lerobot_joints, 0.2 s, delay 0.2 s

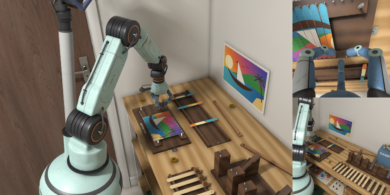R joints -40 27 107 -10 39 -7, 343 307 834, -1 0 -100, 59 81 0, 30, tips 0 -23 133, 20 11 133, -20 11 133. Torso joints 201. Base. Camera -3 -901 1691, 19 82 -54, 95 -28 -10
{"j1.pos": -39.9, "j2.pos": 26.6, "j3.pos": 106.6, "j4.pos": -10.2, "j5.pos": 39.5, "j6.pos": -6.7, "grip.pos": 21, "thumb_x.pos": 0.0, "thumb_y.pos": -23.0, "thumb_z.pos": 132.6, "index_x.pos": 20.1, "index_y.pos": 11.3, "index_z.pos": 132.7, "middle_x.pos": -19.9, "middle_y.pos": 11.2, "middle_z.pos": 132.6, "t1.pos": 200.7, "forward.pos": 0.0, "left.pos": 0.0, "turn_left.pos": 0.0}

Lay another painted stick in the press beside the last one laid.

{"j1.pos": -38.6, "j2.pos": 33.1, "j3.pos": 93.5, "j4.pos": -8.9, "j5.pos": 45.6, "j6.pos": 37.2, "grip.pos": 21, "thumb_x.pos": 0.0, "thumb_y.pos": -22.7, "thumb_z.pos": 133.0, "index_x.pos": 19.9, "index_y.pos": 11.7, "index_z.pos": 132.6, "middle_x.pos": -19.8, "middle_y.pos": 11.1, "middle_z.pos": 132.5, "t1.pos": 200.7, "forward.pos": 0.1, "left.pos": 0.0, "turn_left.pos": 0.0}
